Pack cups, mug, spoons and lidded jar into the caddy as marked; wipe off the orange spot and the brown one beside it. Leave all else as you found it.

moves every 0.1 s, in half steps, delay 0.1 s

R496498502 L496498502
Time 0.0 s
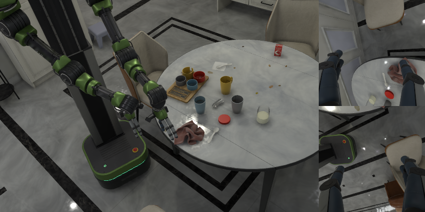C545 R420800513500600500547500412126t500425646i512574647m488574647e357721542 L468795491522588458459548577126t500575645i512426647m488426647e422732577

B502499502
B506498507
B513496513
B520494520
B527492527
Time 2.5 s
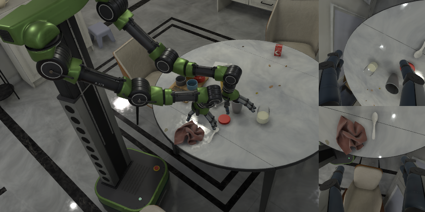C545 R512800506499600500590501456126t500425646i512574647m488574647e443721493 L564795516543588479421548538126t500575645i512426647m488426647e474733559

hold
hold
hold
hold
R497500495502502499500t500501500i500499500m500499500 L496500502500498500500t500499500i500501500m500501500
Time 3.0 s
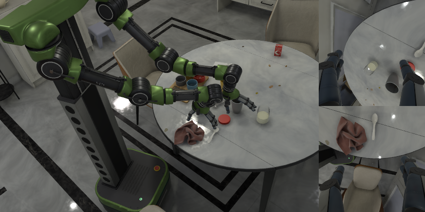C545 R512799506500600500590500456126t500425646i512574647m488574647e444721493 L564795517543588479421548538126t500575645i512426647m488426647e476733559

R498504476507514496500t500509500i500491500m500491500 L485504519501490502500t500491500i500509500m500509500
R496510452515528490500t500512500i500488500m500488500 L473510542501480502500t500488500i500512500m500512500
R491514416524546482500t500511499i500489499m500489499 L454520571500468504500t500489500i500511500m500511500
R481512390531560474500t500502500i500499500m500499500 L441528592501456506500t500489500i500511500m500511500
R465500373535568467500t500512501i500491501m500491501 L431534608500450509500t500497500i500502500m500502500
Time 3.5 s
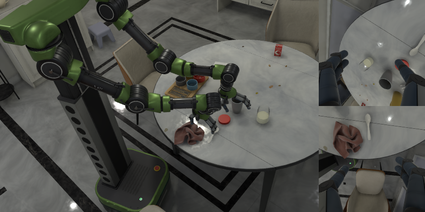C545 R512801498506599508582500442106t500438646i512561647m488561647e440727487 L560797524544589484416546529106t500562646i512439647m488439647e472736562

R449486366533568464500t500503500i500497500m500497500 L430536614500446509500t500488501i500509501m500509501
R437472368529566461500t500513501i500489501m500489501 L430536618500446509500t500496500i500504500m500504500
R430464372525562462500t500498499i500501499m500501499 L430536618499444507500t500490500i500508500m500508500
R426458377520560462500 L429536621498444508500t500502499i500500499m500500499
R425456379517560461500 L431534620498444508500
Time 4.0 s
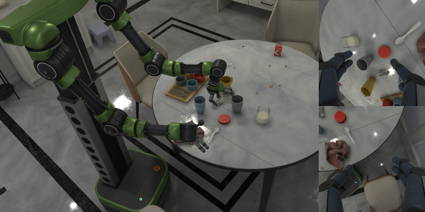C545 R503798472537591519547499412093t500445646i512555647m488555647e411747475 L546805548541591500409541495086t500551646i512448647m488448647e458747574

R423456380513558461500 L431534620496446509500
R423456380510558460500 L431532620497446511500
R422454383506558460500t500499500 L429530621497446511500
R422454383502558458500 L429528621497446511500
R423454385498556458500 L429528621494446510500
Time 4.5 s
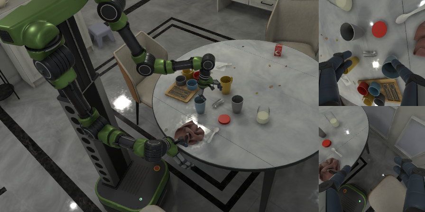C545 R488788447565575505507500400100t500441645i512558647m488558647e386755477 L532812573532594512415534459092t500555645i512446646m488446646e444753583

R423454385496556459500 L429528621494446510500
R426454385492556461500 L432526622492446511500
R426454385490556460500 L430526622492446511500
R427454387486556462500 L432526622491446509500
R427454387483556461500 L430528622491446509500
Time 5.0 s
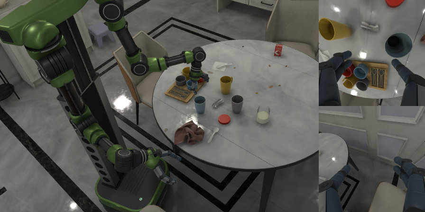C545 R474778423580554474469500405100t500441645i512558646m488558646e371757487 L518818598519597517435525429092t500555645i512446646m488446646e434756589

R428454389481556465500 L430528622491446509500
R433458393480554468500 L430530622489446508500
R442464411481546474500 L430530622489444508500
R455474431484536479500 L432532622488442507500
R473484460489522488500 L432534622488440507500
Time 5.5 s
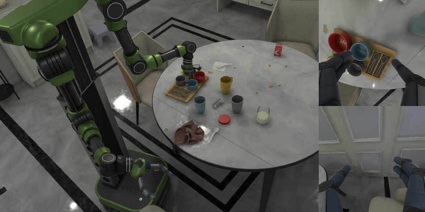C545 R461769401574531440437500422100t500441645i512558646m488558646e366757495 L504824622507599514465515407092t500555645i512446646m488446646e429756592

R487492480 L431536620487438505500
L434538616484436504500
L439538606483434502500
L454536578487442500500
L471530548489452501500
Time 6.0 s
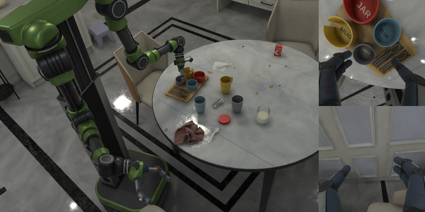C545 R458768397571526434432500427100t500441645i512558646m488558646e366757496 L491832646500600503509503400092t500555645i512446646m488446646e431755600

R497500499 L485520522
L493508508497486499500
L496502502
hold
hold
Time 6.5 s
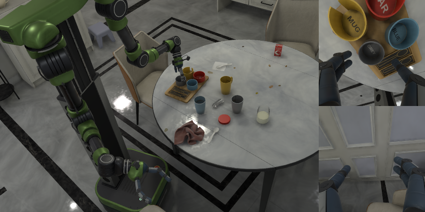C545 R458768397571526434432500427100t500441645i512558646m488558646e366757496 L489835650500600500525500403092t500555645i512446646m488446646e432755603

hold
hold
L497498499
R496498500
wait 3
L498518501
L501538502
L501554502
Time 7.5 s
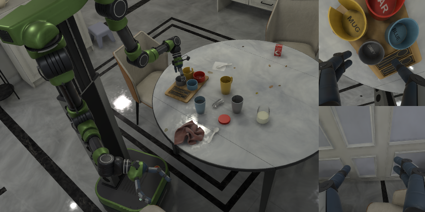C545 R458768397571526434432500427100t500441645i512558646m488558646e366757496 L488836650500600500525500403092t500555645i512446646m488446646e432755603

L500556500t500496500i500505500m500505500
L500546500t500488500i500512500m500512500
L497534499t500488500i500512500m500512500
L497520499t500497500i500502500m500502500
Lt500489499i500509500m500509500
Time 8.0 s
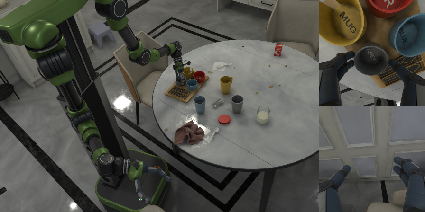C545 R458768397571526434432500427100t500441645i512558646m488558646e366757496 L489846650500600499525500403073t500546646i512455646m488456646e435754607

Lt500480497i500516499m500516499
Lt500475495i500521497m500521497
Lt500479497i500518498m500517498
Lt500481497i500517498m500516498
L501498497t500486499i500514499m500513499
L504498495t500488499i500512499m500511499
L508498493t500489499i500511499m500510499
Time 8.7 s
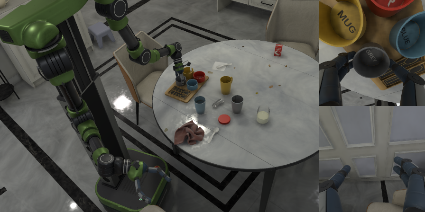C545 R458768397571526434432500427100t500441645i512558646m488558646e366757496 L489847650500600500525500403067t500542645i512457647m488458647e435754607

L510498490t500490499
L514498488
L514498488
L515498490
L515498490
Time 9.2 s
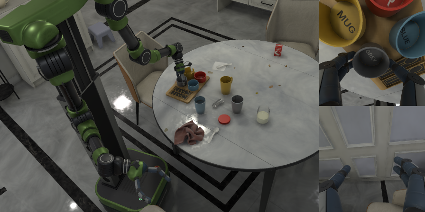C545 R458768397571526434432500427100t500441645i512558646m488558646e366757496 L491847648500600500525500403068t500542645i512457647m488457647e435753607

L514498488
L514498488
L514498488
L514498488
L516498487
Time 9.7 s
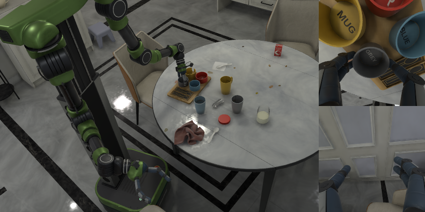C545 R458768397571526434432500427100t500441645i512558646m488558646e366757496 L493847647499600500525500403068t500542645i512456647m488457647e436753607

L516498487
L516498487
L514498488
L514498488
L512498489t500494500i500507500m500507500
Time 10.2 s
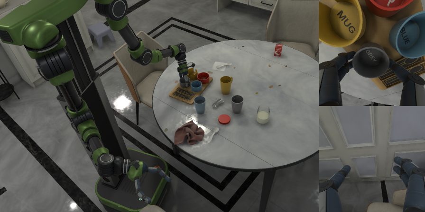C545 R458768397571526434432500427100t500441645i512558646m488558646e366757496 L496847645500600500526500403068t500542645i512456647m488457647e437753606

Lt500499500i500501500m500501500
Lt500501500i500499500m500499500
Lt500503500i500498500m500498500
Lt500504500i500497500m500497500
Lt500508500i500495500m500495500
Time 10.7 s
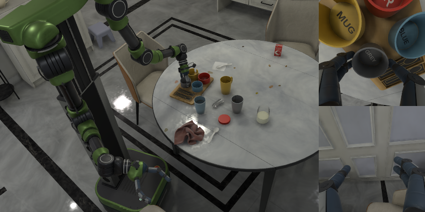C545 R458768397571526434432500427100t500441645i512558646m488558646e366757496 L497847644500600500525500403073t500544645i512453647m488454647e438753606

Lt500509500i500492500m500492500
Li500495500m500494500
Li500499500m500498500
hold
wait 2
L497476499
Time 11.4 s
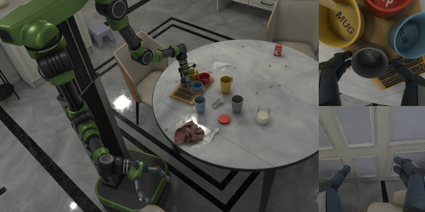C545 R458768397571526434432500427100t500441645i512558646m488558646e366757496 L497847643500600500525500403089t500553645i512448647m488447647e438753606

L498452496500498500500t500495500i500504500m500504500
L503432480500492500500t500487500i500512500m500512500
L510426456500484500500t500487500i500512500
L517430422500480500500t500487500i500512500m500512500
L525436395500476500500t500488500i500512500m500512500
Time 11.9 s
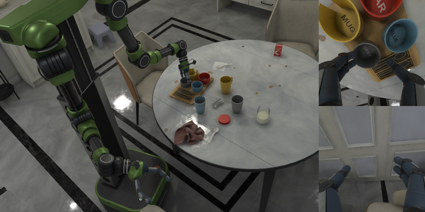C545 R458768397571526434432500427100t500441645i512558646m488558646e366757496 L499837640500600500530500405066t500541645i512458647m488458647e434755602

L530442376500476500500t500488500i500512500m500512500
L533448368500478500500t500488500i500512500m500512500
L534454365499478498500t500497500
L533458364499480498500t500493499i500506499m500506499
L533464364499480498500t500497500i500503500m500503500
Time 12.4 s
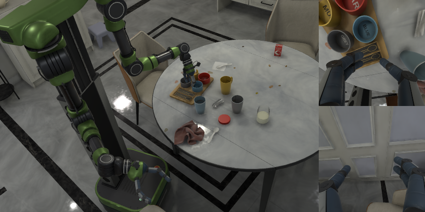C545 R458768397571526434432500427100t500441645i512558646m488558646e366757496 L505826615499600501545501411036t500527645i512474647m488473647e424757590

L533470361499480498500t500495499i500505499m500505499
L535478360499480498500t500487496i500512497m500512497
L534484358499480498500t500498500i500502500m500502500
L536490357499480498500t500493498i500505499m500505499
L537496359499480498500t500507503i500495502m500496502
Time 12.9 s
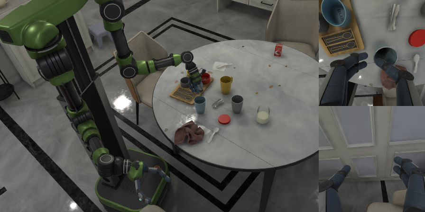C545 R458768397571526434432500427100t500441645i512558646m488558646e366757496 L512821586499600501557502418019t500518643i512482645m488481645e418757587

L538504361499480498500t500506502m500497501
L538514361500480500500t500506502i500496501
L539526363500480500500
L540536364499480498500
L538550370497478499500
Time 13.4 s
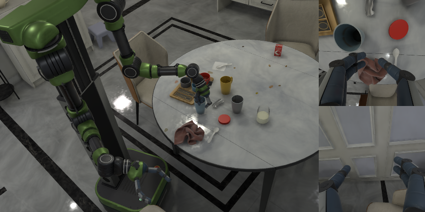C545 R458768397571526434432500427100t500441645i512558646m488558646e366757496 L520823558498600502568503427027t500523645i512478647m488479646e424757586

L537562375496478497500
L537572384496478497500
L533578398498478496500
L525574425498480496500
L515564453498484496500
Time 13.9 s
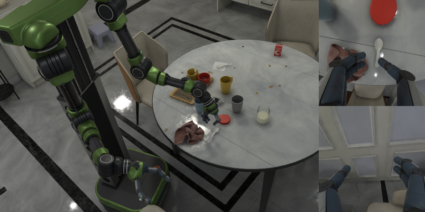C545 R458768397571526434432500427100t500441645i512558646m488558646e366757496 L528837534499600501579501438028t500523645i512478647m488478646e438755579

L508542477
L502520492499494498500
hold
L498500501
hold
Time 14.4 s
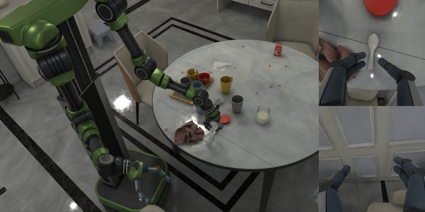C545 R458768397571526434432500427100t500441645i512558646m488558646e365757497 L529844529500600500582500443028t500523645i512478647m488478646e444753574

hold
L501518502
L501534502
L501548502
L499548503
L498540501
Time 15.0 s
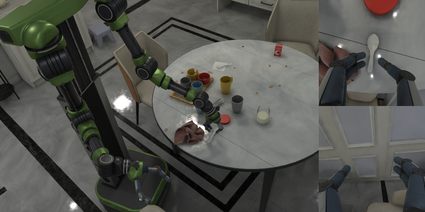C545 R458768397571526434432500427100t500441645i512558646m488558646e365757497 L530848529500600500582500443028t500523645i512478647m488478646e447752573

L496530502t500496500i500504500m500504500
L498520501t500495500i500505500m500505500
L498512501t500495500i500505500
L498506501t500495500i500505500m500505500
Lt500495500i500505500m500505500
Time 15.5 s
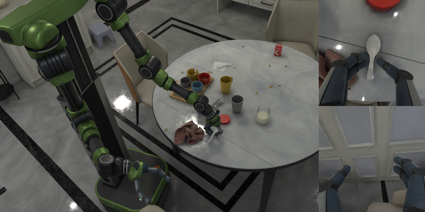C545 R458768397571526434432500427100t500441645i512558646m488558646e365757497 L530854529500600500582500443019t500518645i512482647m488482646e451750571

Lt500495500i500505500m500505500
Lt500495500i500505500m500505500
Lt500495500i500505500m500505500
Lt500495500i500505500m500505500
L494494506501502502500t500495498i500504499m500503499
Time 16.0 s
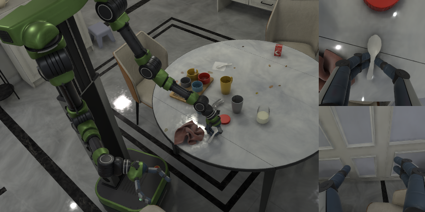C545 R458768397571526434432500427100t500441645i512558646m488558646e365757497 L530854529501600500582499443008t500514646i512488647m488489647e451750571

L494476506501506502500t500485493i500511495m500510495
L492452514501516502500t500476487i500518491m500518491
L487430526500530500500t500474485i500521489m500520489
L477420545500540500500i500521489m500521490
L467418564500546500500i500522489
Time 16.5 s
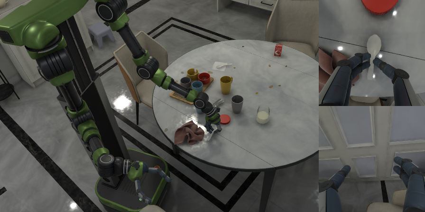C545 R458768397571526434432500427100t500441645i512558646m488558646e366757497 L529849531500600500578500438004t500511644i512490647m488490646e446752574

L461420578500548500500t500476487
L455424588502550499500
L452428595502550499500
L449434599502550499500
L447440604502550499500
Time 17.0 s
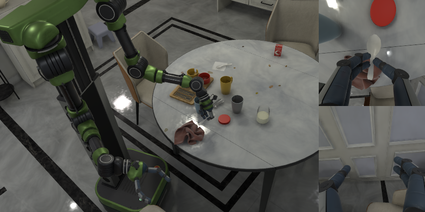C545 R458768397571526434432500427100t500441645i512558646m488558646e366757496 L522833546501600501553500415003t500510644i512490647m488490646e431756583

L445448608502550499500
L445456612501550502500
L444466615501550502500
L444476619501550502500
L445488621503550501500
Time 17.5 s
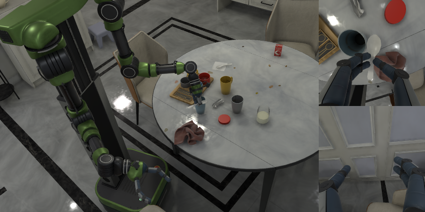C545 R458768397571526434432500427100t500441645i512558646m488558646e366757496 L511822567502600500521500402003t500510644i512490647m488490646e420757587

L445502621501548502500
L448518617501548502500
L449532612501548502500
L454544607502550504500
L457554601502550504500t500477488i500523488m500521489
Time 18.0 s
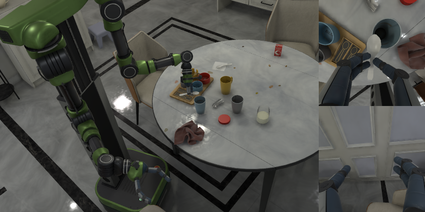C545 R458768397571526434432500427100t500441645i512558646m488558646e366757496 L501823591503600500487500401003t500510644i512490647m488490646e418757587

L459562595502550504500
L462568585502548504500
L467570573502548504500
L475562555502542504500
L484550534502534504500
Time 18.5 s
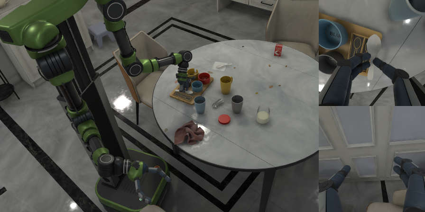C545 R458768397571526434432500427100t500441645i512558646m488558646e366757496 L493835609502600499454500411003t500510644i512490647m488490646e425757590

L491532516502524504500
L494518506
hold
hold
hold
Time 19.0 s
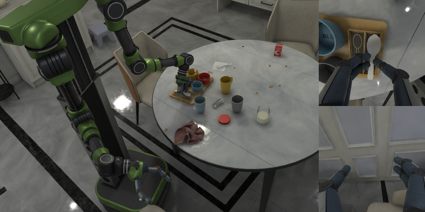C545 R458768397571526434432500427100t500441645i512558646m488558646e366757496 L491843614499600500440499420003t500510644i512490647m488490646e429756592

L497512504
L499526507
L499534507
L498532505
L497526504
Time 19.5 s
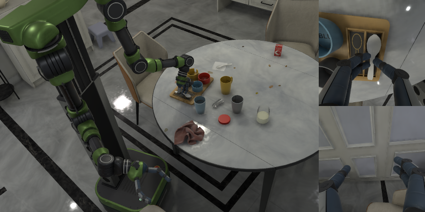C545 R458768397571526434432500427100t500441645i512558646m488558646e366757496 L491847614499600500440499420003t500510644i512490647m488490646e431756593

L496520502t500483492i500518491m500517492
Lt500494498i500506498m500506498
Lt500501500i500499500m500499500
Lt500502500i500498500m500498500
L500496500t500502499i500496500m500497500
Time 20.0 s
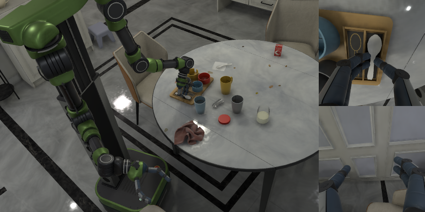C545 R458768397571526434432500427100t500441645i512558646m488558646e366757496 L491850615499600500440499420007t500513645i512489647m488489647e432756594

L500492500t500503499i500495500m500496500
L500490500t500505500i500493500m500494500
R498498501 L498492501t500504501i500493500m500494500
Lt500502501i500497500m500497500
hold
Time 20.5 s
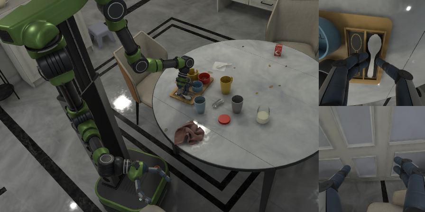C545 R458768397571526434432500427100t500441645i512558646m488558646e366757496 L491849615499600500440500420018t500518645i512482647m488483646e432756594

Li500501500
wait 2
L500478500500498500500t500505500i500495500m500495500
L504458500500496500500i500495500
L527440499500488500500
L551436497500482500500
L580436497500478500500
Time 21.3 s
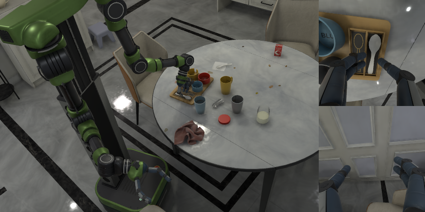C545 R458768397571526434432500427100t500441645i512558646m488558646e366757496 L492844615499600500442500419027t500523645i512478647m488478647e431756593

L600436495499476498500
L612438496499476498500
L613438495500476500500
L614438497500476500500
L615438494500476500500
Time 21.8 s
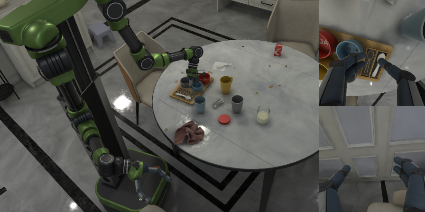C545 R458768397571526434432500427100t500441645i512558646m488558646e366757496 L512831614499600500456500410028t500523645i512478647m488478647e442754597

L616438496499476498500
L615438494499478498500
L612440496499478498500
L605444495499480498500
L585452497499482498500
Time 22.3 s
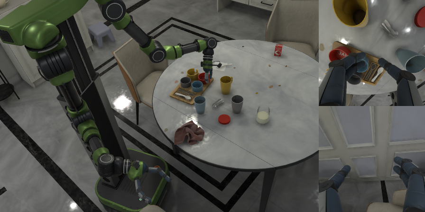C545 R458768397571526434432500427100t500441645i512558646m488558646e366757496 L535819613499600500471500404028t500523645i512478647m488478647e461746602

L563464498500486500500
L536476499
hold
L504494498
hold
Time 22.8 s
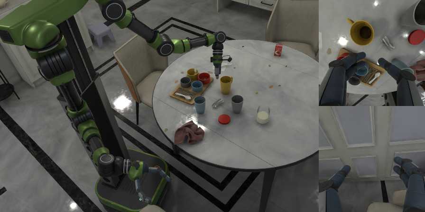C545 R458768397571526434432500427100t500441645i512558646m488558646e365757497 L548812612499600500480500402028t500523645i512478647m488478647e471739604

hold
hold
B503502505
B510509519
B520519537
B528527552
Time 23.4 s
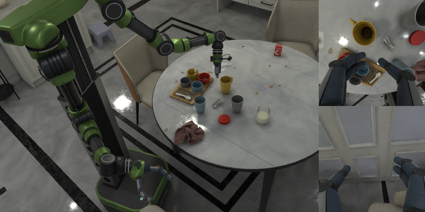C545 R462768399572526436433500425100t500441645i512558646m488558646e368757497 L548811616500600500482500402028t500523645i512478647m488478647e472739606

B531530557
B528528553
B521521540
L487492498501500497500 B511511522
B508504510
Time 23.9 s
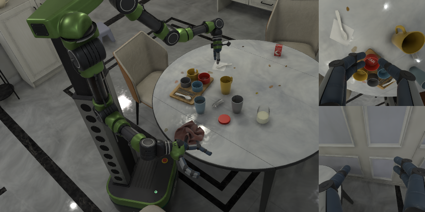C545 R508768425582526449448499415100t500441645i512558646m488558646e395757503 L554814653498600499500499400028t500523645i512478647m488478647e478739629

B514502511
B527504520
B538507528
B547510534
B552512538
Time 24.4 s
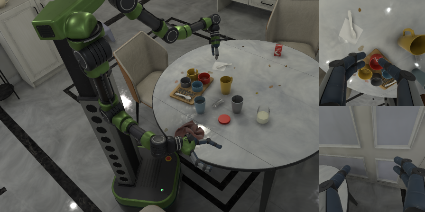C545 R521767430586525455453501412100t500441645i512558646m488558646e409757503 L553811661501600500506500400028t500523645i512478647m488478647e483739634

B553512539
L493496499 B549511537
B542509532
B533507525
B521504516
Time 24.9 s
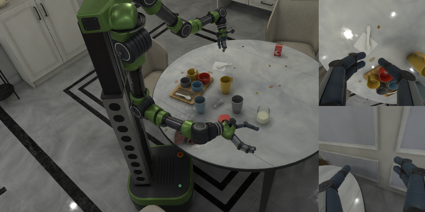C545 R566768449590526466465500406100t500441645i512558646m488558646e441757506 L567813682500600500519500402028t500523645i512478647m488478647e498740645

L496496497 B509502507
hold
hold
hold
hold
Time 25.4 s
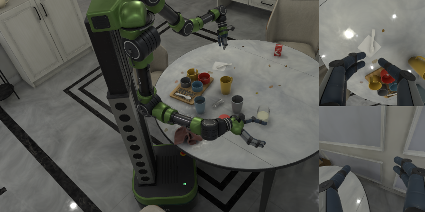C545 R573767453591526469468500405100t500441645i512558646m488558646e448757507 L568812687500600500522500402028t500523645i512478647m488478647e500740647

hold
R502502499 L502502499
R497508499e500508500 L497508499e500508500
R495520498e500522500 L495520498e500522500
R495538498e500538500 L495536498e500538500
